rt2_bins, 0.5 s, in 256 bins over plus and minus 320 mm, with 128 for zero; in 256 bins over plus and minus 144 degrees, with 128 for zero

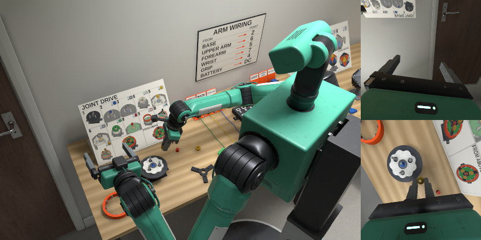R 525 123 918, 18 29 -94, 84 -54 -1, 18. L 402 469 1265, 97 -23 -7, 24 95 19, 110. Base. Camera -192 769 1996, 50 -52 -69, -72 -70 1

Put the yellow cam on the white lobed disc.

0 124 156 126 128 128 116 255 128 128 128 128 128 128 0 128 128 128
